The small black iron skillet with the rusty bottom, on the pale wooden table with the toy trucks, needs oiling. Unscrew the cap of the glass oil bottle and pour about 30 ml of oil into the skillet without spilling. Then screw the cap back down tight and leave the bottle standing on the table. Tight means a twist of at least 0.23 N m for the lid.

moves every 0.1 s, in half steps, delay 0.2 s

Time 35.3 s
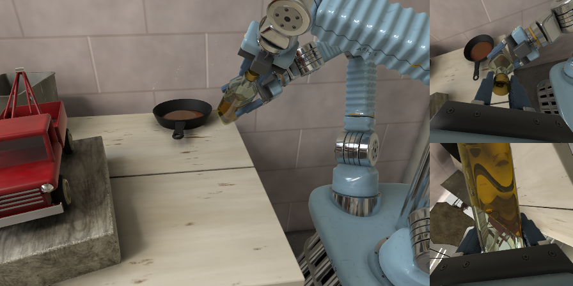C527 R509565432412542480546572448066e622539496 L520541409484565575591539486032e598536339

L500498500482574588500
L500498500482574588500
L500496500482572588500
L498496501482572588500
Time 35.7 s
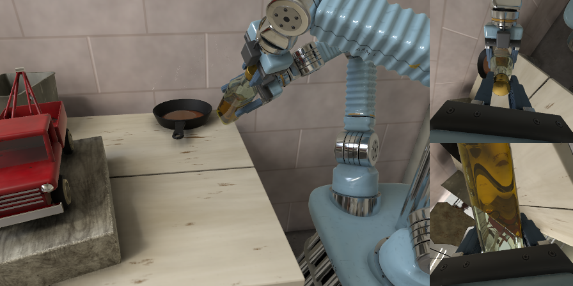C527 R509565432412542480546572448066e622539496 L520541409485565575525576440032e597536339

L498496501483574589500
L500498500483574589500
L501498502483574589500
L501496502483574589500
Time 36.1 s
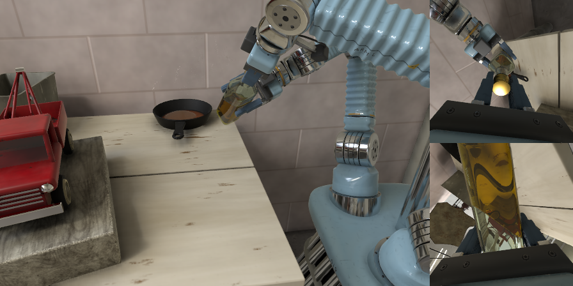C527 R509565432412542480546572448066e622539496 L520541409485565575448559438032e597536338

L500496503483574589500
L500496503482572588500
L501496502482572588500
L501496502483574589500
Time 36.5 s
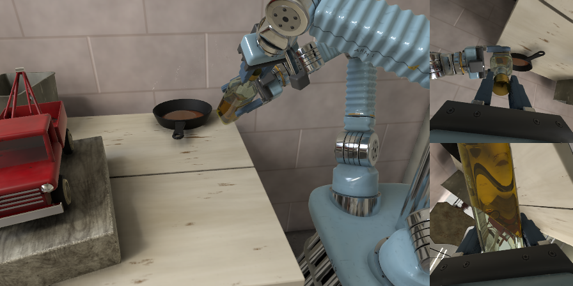C527 R509565432412542480546572448066e622539496 L520541409485565574403505475032e596537337

L500498503483574589500
L500496503483574589500
L500496503484572586500
L501496502485572585500
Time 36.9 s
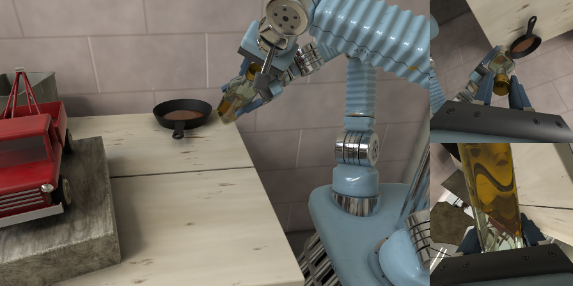C527 R509565432411542479546572448066e622539496 L520541409484565574419449528032e596537337

L501496502488558570500
L501496502492542552500
L502496503495524529500
L501498502497512515500
